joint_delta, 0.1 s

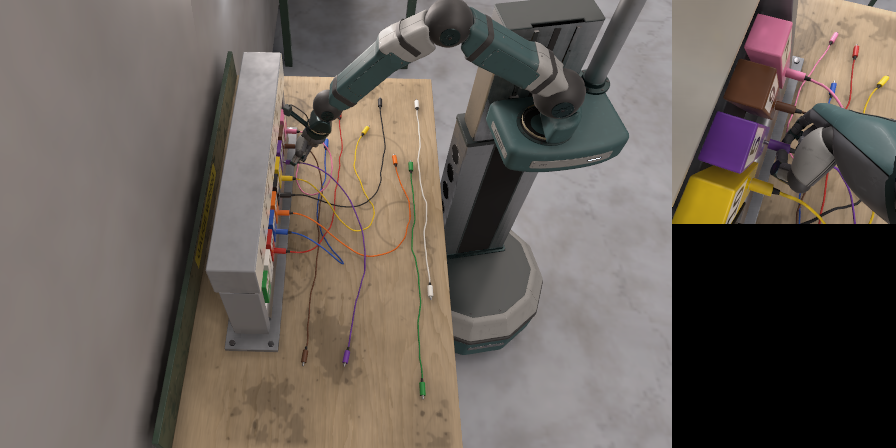R joints 102 51 90 21 113, -47 -628 106, 45 -57 -69, -70 25 -67, 1, tips 18 36 106, 18 59 107, 7 45 62. Torso joints 703. Base. Camera 940 -668 1340, -53 9 -84, 16 99 0

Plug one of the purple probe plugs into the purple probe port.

R499497514469544499t502516490i503485491m500499501 B500500500
